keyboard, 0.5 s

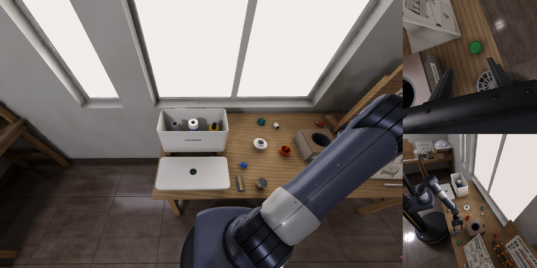R 681 649 336, 53 85 -7, -8 -4 -100, 61. Base. Camera 802, 0 77 63, 100 0 0

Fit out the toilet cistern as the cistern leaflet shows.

> d54 f58 s20 i1 e4 l2
